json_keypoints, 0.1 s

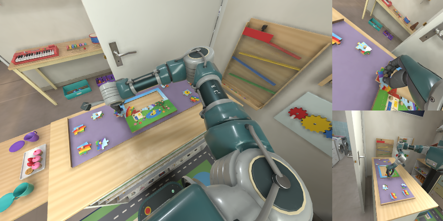R 576 -19 64, -1 0 -100, 100 -1 -1, 4, tips 15 37 125, 24 57 125, 7 56 126, -10 40 62, -21 40 56. Base. Camera 118 -42 540, 53 -33 -78, -53 -85 0
{"arm": {"points": [577.1, -19.2, 184.4, 563.9, -19.1, 64.5, 588.0, -19.3, 64.3], "thumb": [15.1, 37.2, 124.7], "index": [23.8, 56.6, 125.2], "middle": [6.8, 56.0, 125.6], "ring": [-10.1, 40.3, 61.5], "little": [-21.1, 40.1, 55.8]}, "base": [0.0, 0.0, 0.000]}

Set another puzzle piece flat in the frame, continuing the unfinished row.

{"arm": {"points": [579.2, -75.8, 182.9, 567.4, -75.5, 63.1, 587.4, -75.7, 62.8], "thumb": [15.4, 42.6, 122.9], "index": [23.8, 54.9, 124.9], "middle": [6.6, 53.0, 124.4], "ring": [-10.2, 40.1, 62.0], "little": [-20.5, 39.6, 55.9]}}
